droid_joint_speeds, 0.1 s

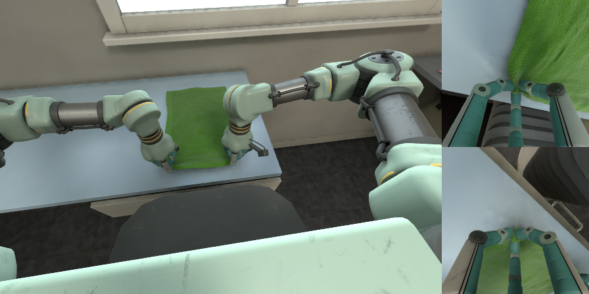R joints 86 31 -103 119 110 -92 17, 391 -99 843, -6 4 -100, -17 99 5, 6, tips 0 -12 144, 7 4 142, -11 6 142. L joints 83 36 -99 120 -126 96 14, 391 125 845, -6 -4 -100, 74 -67 -2, 6, tips 0 15 143, 10 -3 143, -8 -3 142. Torso joints 344. Base. Head -8 56. Camera 97 -10 1366, 55 -8 -83, -14 -99 0

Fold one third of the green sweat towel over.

[0.01, 0.01, 0.01, -0.02, 0.06, 0.02, -0.01, 1.00, 0.000, 0.000, 0.000, 0.000, 0.000, 0.000, 0.000, 0.000, 0.000, -0.02, 0.02, 0.03, -0.03, 0.07, 0.00, 0.03, 1.00, 0.000, 0.000, 0.000, 0.000, 0.000, 0.000, 0.000, 0.000, 0.000, 0.000, 0.000, 0.000, 0.00, 0.00, 0.00]
